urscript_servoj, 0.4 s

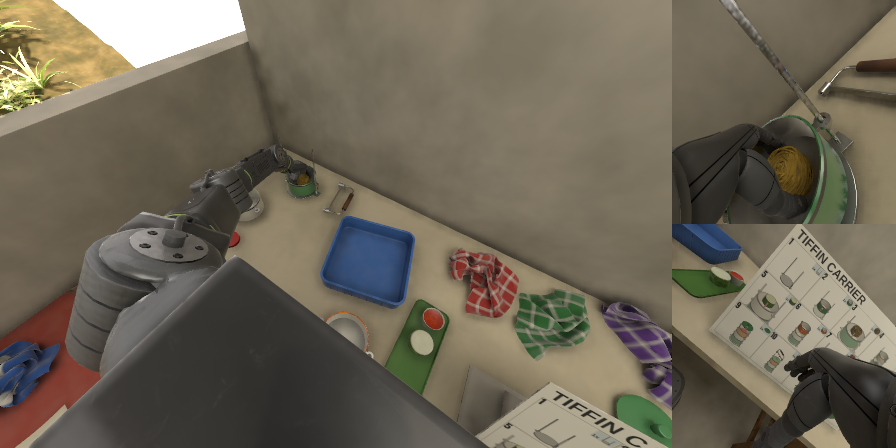R joints 27 117 -133 133 -87 -46 150, 60 -400 917, 0 0 -100, 100 0 0, 81, tips 13 -10 103, 18 89 104, 3 90 105, -11 90 102, -24 88 86. L joints 42 47 -43 33 90 -37 -38, 572 531 831, 0 0 -100, -100 2 0, 56, tips 12 -8 105, 19 -80 106, 5 -73 105, -8 -35 48, -18 -35 44. Torso joints 815. Base. Head 35 55. Camera 111 41 1474, 47 33 -82, 57 -82 0
servoj([0.4748, 2.0406, -2.3228, 2.3211, -1.5258, -0.8105, 2.6117]) # right
rq_move(0) # right
set_thumb([0.013, -0.010, 0.103]) # right
set_index([0.018, 0.089, 0.104]) # right
set_middle([0.003, 0.090, 0.105]) # right
set_ring([-0.011, 0.090, 0.102]) # right
set_little([-0.024, 0.088, 0.086]) # right
servoj([0.7350, 0.8187, -0.7519, 0.5845, 1.5634, -0.6415, -0.6686]) # left
rq_move(77) # left
set_thumb([0.012, -0.008, 0.105]) # left
set_index([0.019, -0.080, 0.106]) # left
set_middle([0.005, -0.073, 0.105]) # left
set_ring([-0.008, -0.035, 0.048]) # left
set_little([-0.018, -0.035, 0.044]) # left
set_torso([0.815])
set_base([0.000, 0.000, 0.0000])
set_head([0.6103, 0.9601])

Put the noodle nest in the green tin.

servoj([0.7353, 0.8177, -0.7516, 0.5824, 1.5639, -0.6421, -0.6698]) # left
rq_move(45) # left
set_thumb([0.013, -0.001, 0.105]) # left
set_index([0.019, -0.085, 0.106]) # left
set_middle([0.005, -0.080, 0.105]) # left
set_ring([-0.008, -0.035, 0.049]) # left
set_little([-0.018, -0.034, 0.044]) # left
set_base([0.000, 0.000, 0.0001])
